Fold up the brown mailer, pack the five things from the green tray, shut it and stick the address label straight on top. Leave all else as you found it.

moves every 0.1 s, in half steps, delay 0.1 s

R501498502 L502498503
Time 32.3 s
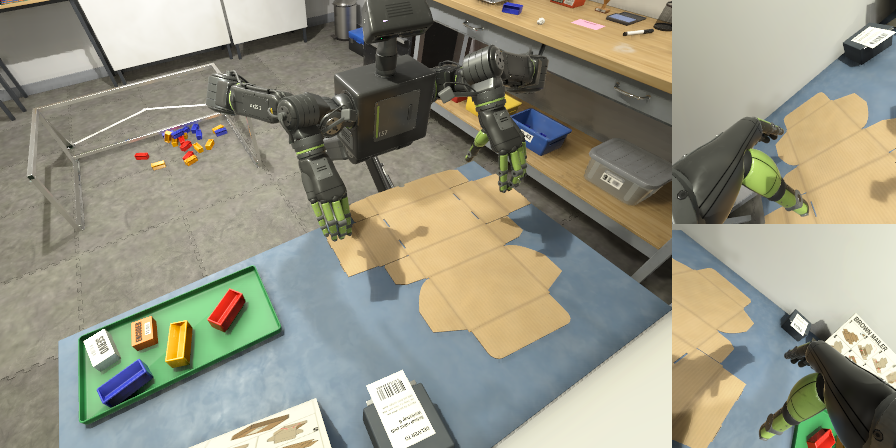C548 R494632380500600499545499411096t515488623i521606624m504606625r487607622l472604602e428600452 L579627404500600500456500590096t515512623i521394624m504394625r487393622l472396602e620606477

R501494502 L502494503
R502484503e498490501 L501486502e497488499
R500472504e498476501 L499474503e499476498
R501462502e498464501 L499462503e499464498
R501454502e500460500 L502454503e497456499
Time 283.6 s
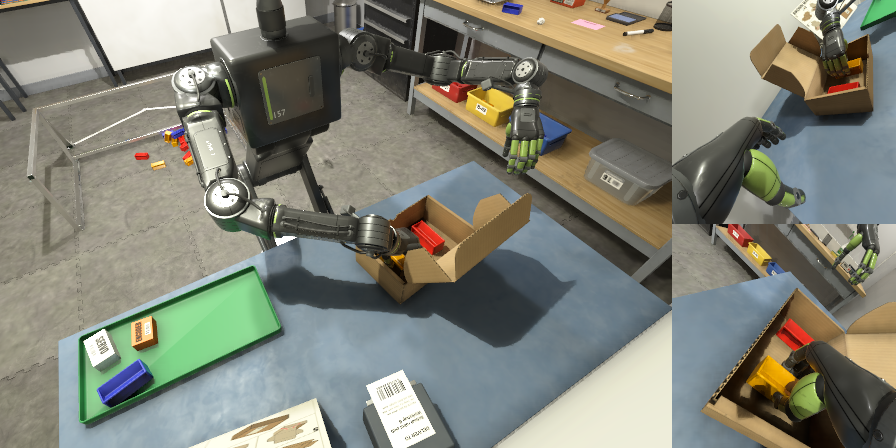C548 R531677380500600500578500563023t514527623i521567625m504564624r488564622l473572609e441620374 L609647438497598483517517597080t515501624i521406626m504405625r487405621l472404606e575624527

Rt501491501i500507500m500510501r500511500
Rt500498500
hold
Rt500501500
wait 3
R497496502
R494496501
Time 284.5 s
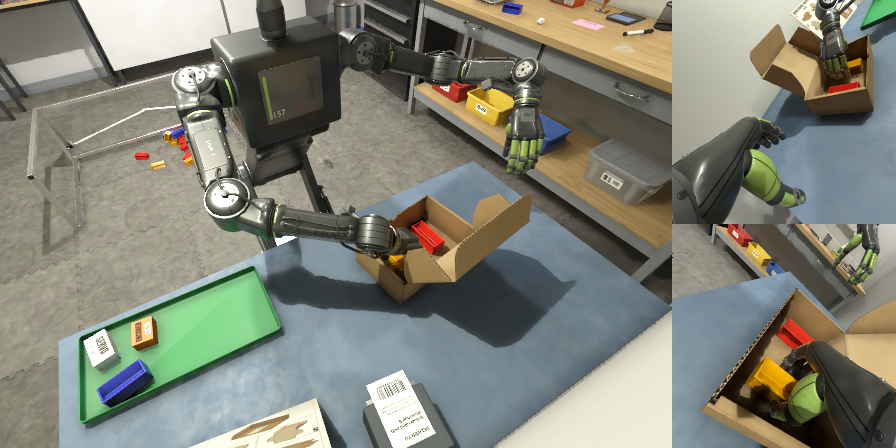C548 R531677380500600500578500563045t515517624i521577625m504576625r488577622l473579609e441620374 L609647438497598483517517597080t515501624i521406626m504405625r487405621l472404606e575624527

hold
hold
hold
R498476501
R498450501
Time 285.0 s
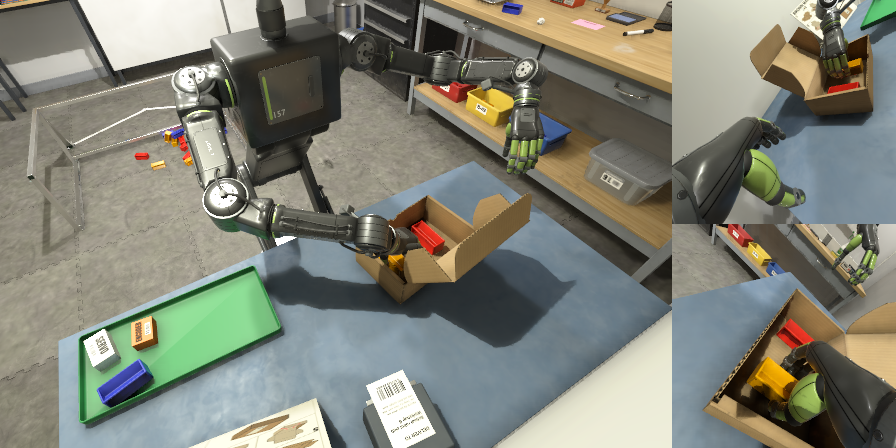C548 R530677380500600500578500563045t515517624i521577625m504576625r488577622l473579609e440620374 L609647438497598483517517597080t515501624i521406626m504405625r487405621l472404606e575624527

R494416501
R485394502500504500500e484444479
R460396486500522500500e451438470
R430418468501540502500t500494500i500506500m500507500r500506500l500506500
R407450451501554502500t500482500i500518500m500519500r500517500l500513499
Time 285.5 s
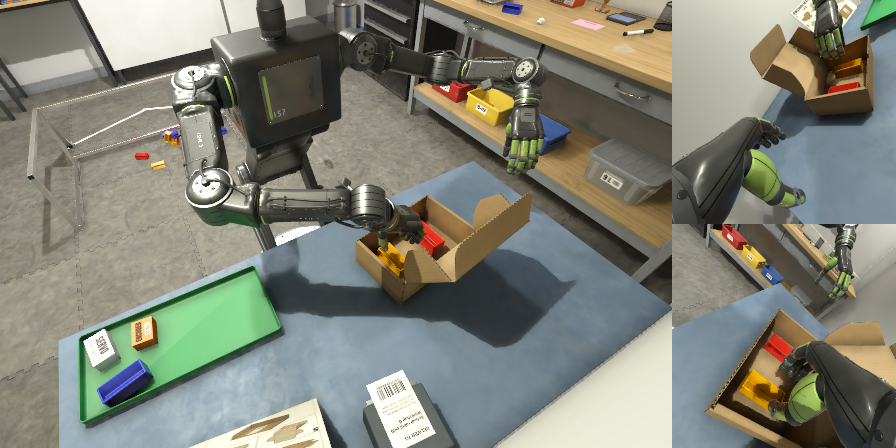C548 R527655379500600499582500558045t515517624i521577625m504576625r488577622l473579609e434608369 L610647438497598483517518597080t515501624i521406626m504405625r487405621l472404606e575624527

R396474444500562500500t500473499i500527499m500526500r500527500l500520495
R390490442500566500500t500478498m500521500r500522499l500515495
R391494444500566500500r500512499l499511495e379480508
R391498444500566500500m500504500e386482517
R391500444501566502500i500501500e395484524
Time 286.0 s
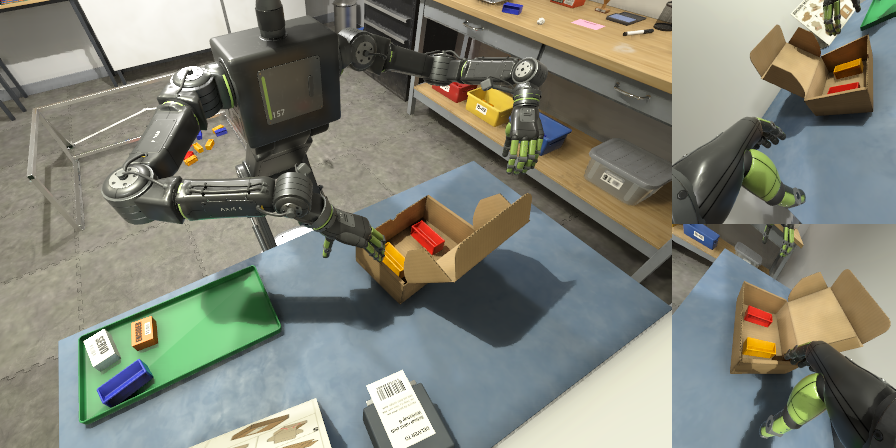C548 R500648364500600499600500505096t515489623i521605624m504605625r488606622l473601604e401601366 L609647438497598483517517597080t515501624i521406626m504405625r487405621l472404606e575624527

R390502442501566502500
R390504442501566502500
R390506442500566500500
R390506442500566500500
R390506442501566502500
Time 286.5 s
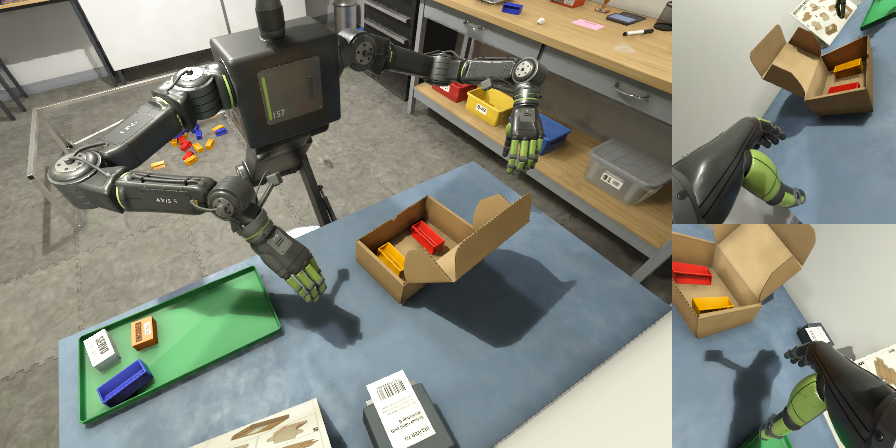C548 R471649348500600500584500446096t515488623i521606624m504606625r488607621l472604602e375599374 L609647438497598483517517597080t515501624i521406626m504405625r487405621l472404606e575624527

R391506444499566503500
R389504445498566501500e457490533
R389504445500566500500
R389504445500566500500
R390508447499566503500
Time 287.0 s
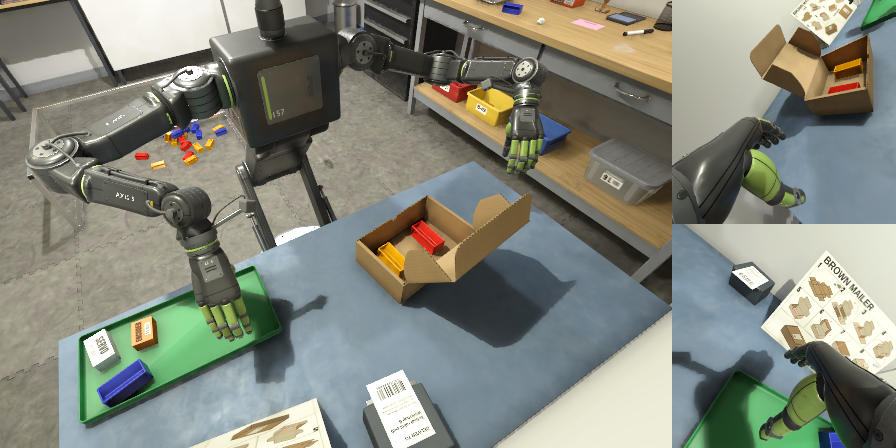C548 R441651332501600500537500407096t515488623i521606624m504606625r488607621l472604602e361598384 L609647438497598483517517597080t515501624i521406626m504405625r487405621l472404606e575624527

R389506445499566503500
R391504444501566502500
R391502444500566500500
R391500444498566501500
R391496444499566503500
